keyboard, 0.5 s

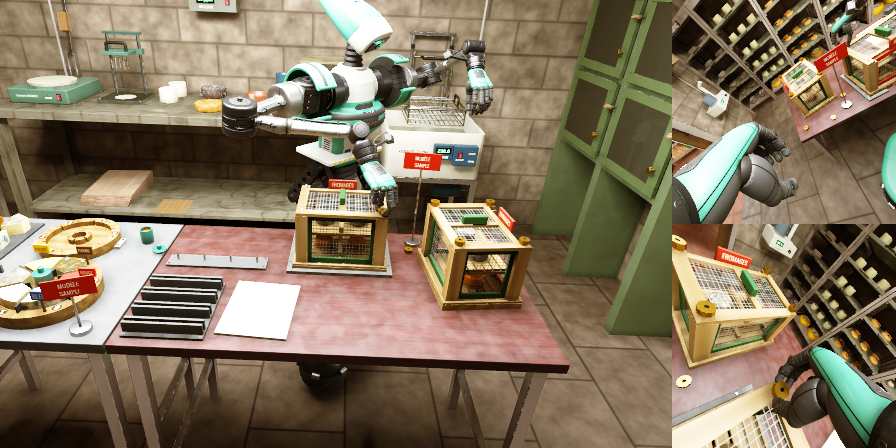R 150 561 1153, 0 100 0, 60 0 -80, 18, tips 14 31 123, 25 63 125, 6 63 124, -10 40 62, -21 40 56. L 498 382 1625, 0 100 0, -12 0 99, 32, tips 15 -24 124, 21 -70 125, 4 -70 125, -13 -71 122, -28 -73 109. Base. Camera 766, 2 47 88, 100 -3 0

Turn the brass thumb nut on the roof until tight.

R> d1 f1 e22 x16 thumb 0 -1 1 index 0 1 0 middle -1 0 0 ring 0 1 -3 little 0 2 -4
